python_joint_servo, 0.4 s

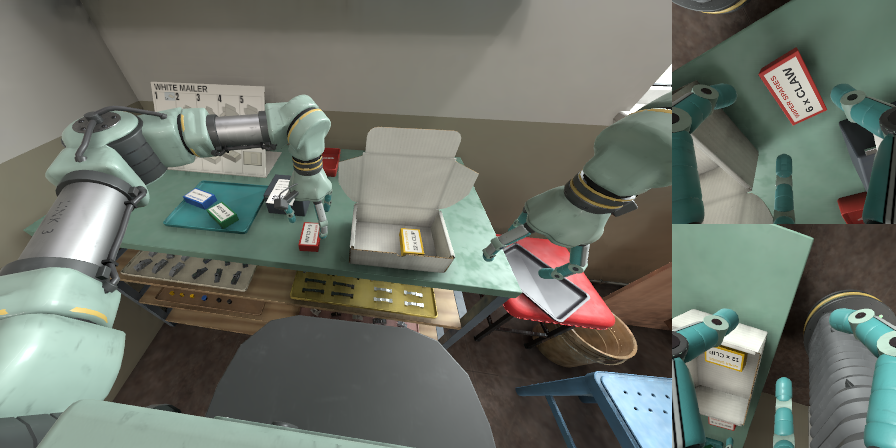R joints 112 65 -95 128 -118 113 41, 397 -301 148, 14 0 -99, -96 26 -13, 89, tips 0 -52 147, 45 26 146, -45 26 147. L joints 98 29 -93 99 -118 108 128, 498 112 87, 0 0 -100, -4 100 0, 91, tips 0 54 147, 47 -27 147, -46 -27 147. Torso joints 254. Base. Head 7 46. Camera 105 8 490, 69 8 -72, 12 -99 0
right.servo_j([1.961, 1.127, -1.660, 2.230, -2.051, 1.968, 0.716])
right.gripper.move(0.089)
right.move_thumb(0.000, -0.052, 0.147)
right.move_index(0.045, 0.026, 0.146)
right.move_middle(-0.045, 0.026, 0.147)
left.servo_j([1.712, 0.498, -1.629, 1.733, -2.059, 1.893, 2.237])
left.gripper.move(0.091)
left.move_thumb(0.000, 0.054, 0.147)
left.move_index(0.047, -0.027, 0.147)
left.move_middle(-0.046, -0.027, 0.147)
torso.move(0.254)
base.move(0.000, 0.000, 0.000)
head.move(0.116, 0.805)

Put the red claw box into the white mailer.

right.move_thumb(0.000, -0.053, 0.147)
right.move_index(0.045, 0.027, 0.146)
right.move_middle(-0.045, 0.027, 0.147)
left.servo_j([1.642, 0.486, -1.646, 1.716, -2.100, 1.838, 2.259])
left.gripper.move(0.092)
left.move_middle(-0.047, -0.027, 0.147)
